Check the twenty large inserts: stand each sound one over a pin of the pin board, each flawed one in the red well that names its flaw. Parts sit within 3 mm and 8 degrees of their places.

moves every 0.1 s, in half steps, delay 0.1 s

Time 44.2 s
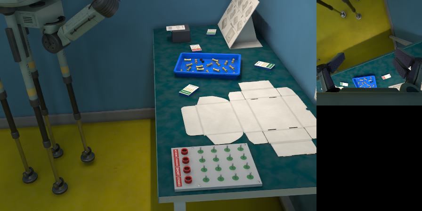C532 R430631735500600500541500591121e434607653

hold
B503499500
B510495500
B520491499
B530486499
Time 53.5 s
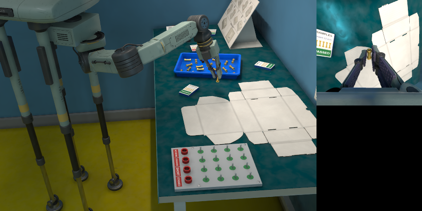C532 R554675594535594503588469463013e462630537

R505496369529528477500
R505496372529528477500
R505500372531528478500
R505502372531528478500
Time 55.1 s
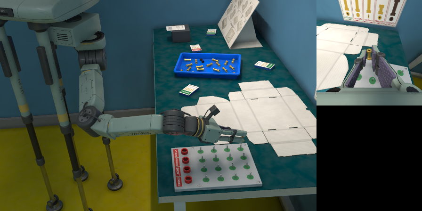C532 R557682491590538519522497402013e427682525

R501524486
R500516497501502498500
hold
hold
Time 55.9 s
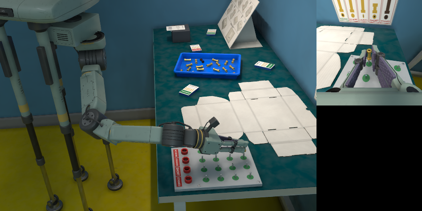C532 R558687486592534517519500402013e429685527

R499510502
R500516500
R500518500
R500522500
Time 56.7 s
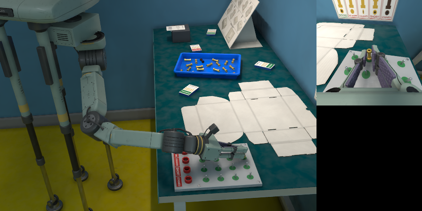C532 R558694487592534518519500402013e429689528

hold
hold
R499498502
R493484502
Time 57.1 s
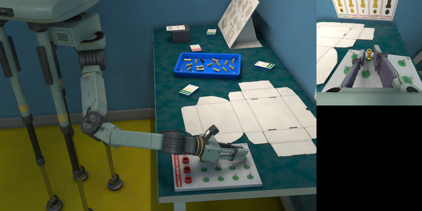C532 R558695487592534518519500402023e429689528

R488470506502498501500
R490462530508498509500
R496462562514498518500
R501468593521498525500
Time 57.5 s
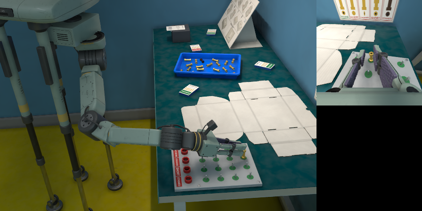C532 R556690489591536519519503402023e426686527

R502472608525498531500
R504478620527498535500
R504482622525500536500
R504486625524500538500
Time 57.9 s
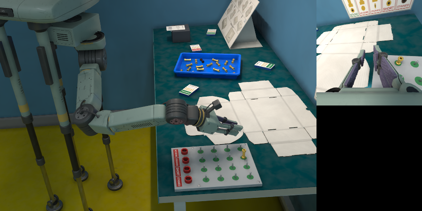C532 R556683511582551527517523404023e424677524

R506488626521502538500
R508488628520502540500
R508490623519504539500
R508492623516506539500
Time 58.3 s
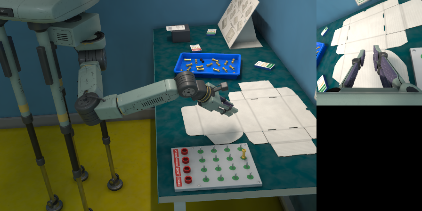C532 R557681538566567535506542409023e430663522

R507494625513508540500e565448513
R508496628512508541500
R508498628510508540500
R507498625509510539500
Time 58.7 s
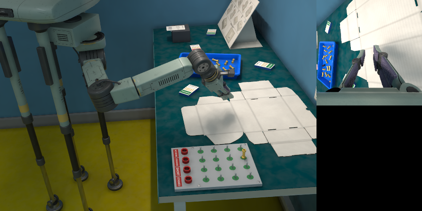C532 R559680565546579539487550414023e444651525

R507498625506510539500
R509500629503512540500
R509502626499512539500
R509504626497512538500
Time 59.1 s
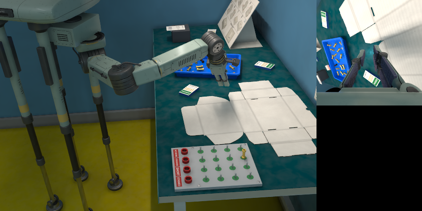C532 R561679592525588540466547418023e463641534

R509506629495512536500
R509508629494514535500
R508508630492514534500
R508512628489514534500
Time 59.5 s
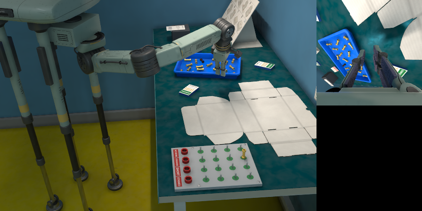C532 R563681618504593536448532421023e483634552

R508516623489514532500
R508518610488514526500
R506520596488512523500
R504522575490508517500
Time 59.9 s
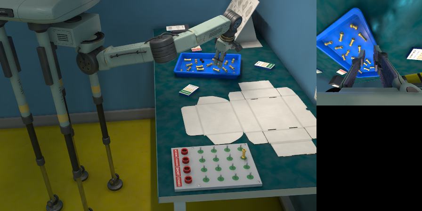C532 R564684644484594529435512425023e499633577

R503526560493506512500
R503526537495504506500
R501524518498502503500
R501514506
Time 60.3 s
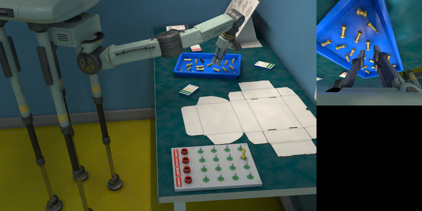C532 R565689657476594524430501428023e505636592

hold
hold
R500512500500502500500
R500524500
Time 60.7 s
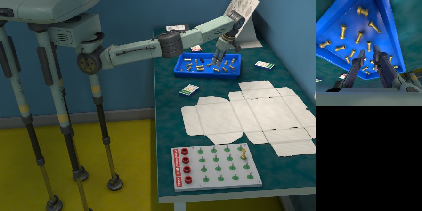C532 R565690658476594524430500429023e505637593

R501534498
R501534498
R500528500
R500518500500500500486
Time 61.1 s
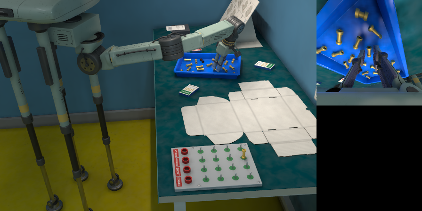C532 R565697658475594524430500429023e505640592

R500508500
hold
hold
hold
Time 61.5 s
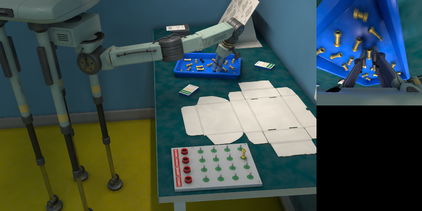C532 R565699658475594524430500429014e506641592

hold
R500498500
R501482498500500500504
R499464494500502497500
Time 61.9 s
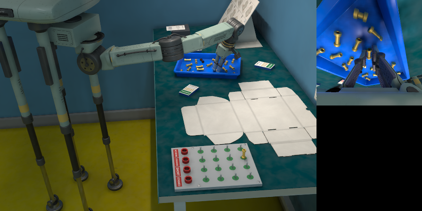C532 R565699658475594524430500429013e506641592

R498448476496502495500
R497440450493504492500
R498440422491508488500
R497446400487510483500
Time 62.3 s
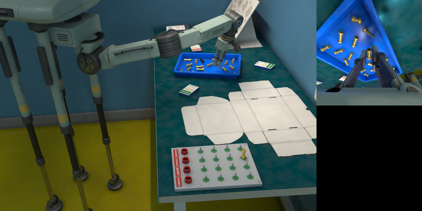C532 R565687651481596521428501431013e503635588

R496456385484510481500
R495466382483510480500e447456421
R496472378481512481500e448480419
R495476379481512481500e453498426
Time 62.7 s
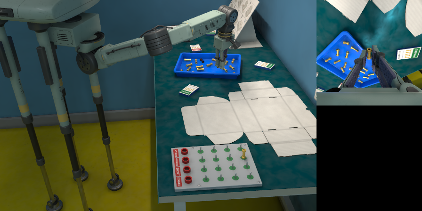C532 R564679626497599512423505437013e493624571

R496480375477512481500e450502430
R496482378477512481500e450494440
R498486379476512482500e453502446
R498488379477512483500e452500450
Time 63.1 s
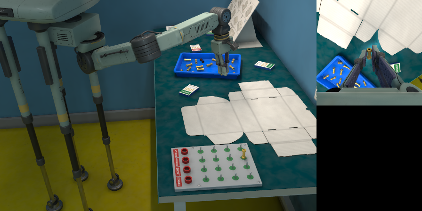C532 R563674600512599495418507443013e482623555

R497492376475512484500e448492456
R496492378475512484500e454506458
R498494379475512484500e457512461
R498496379474512485500e457500468
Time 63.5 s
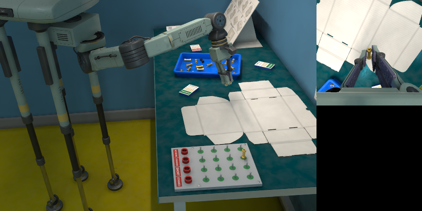C532 R562673574522595477414508449013e471624545

R496496375471514486500
R497498376471512486500e461508471
R498502374472512487500e467522471
R499504377472512487500e471518476
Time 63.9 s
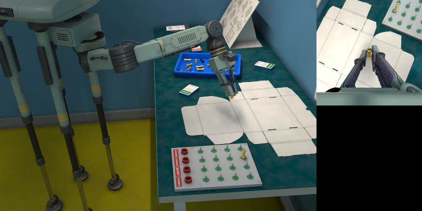C532 R562672547529585456411507455013e462624539

R499504377470514487500e475508484
R499504380470514490500
R500508378470514490500
R498510374469512492500
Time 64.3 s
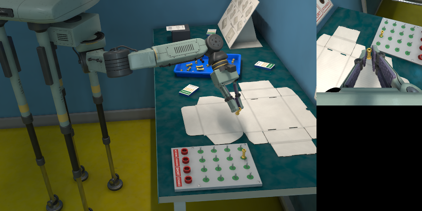C532 R561673521529572437407505463013e457627535

R498514374470512493500
R500516376470514493500
R500518378470514493500
R502520387471512496500e518520503
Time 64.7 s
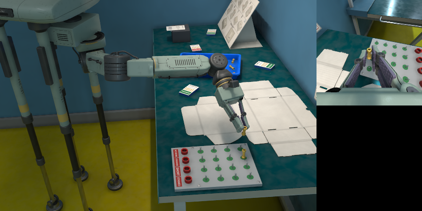C532 R561676495525555420404503472013e456630533

R500524396472512497500e525522506
R502526410477510498500e525528506
R502530430482506497500
R502532447487504498500
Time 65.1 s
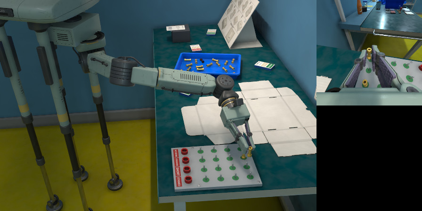C532 R561681473519539410402500479013e461636534

R501532468491504498500
R501528488
R501516498
hold
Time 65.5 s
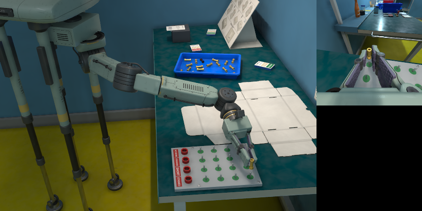C532 R561687467518534408402500481013e463642534

hold
hold
R499506502
R497512500
R498518499
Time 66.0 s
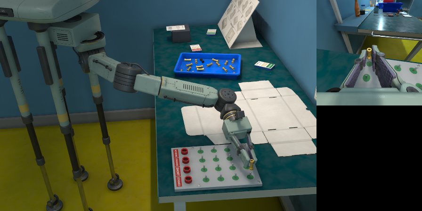C532 R561688468518534408402500481013e464642534

R500522500
R502528501
R500530500
R500526500
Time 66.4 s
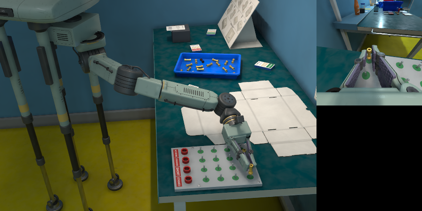C532 R561693468518534408402500481013e464645534

R500516500500500500510
R500506500500500500509
hold
hold
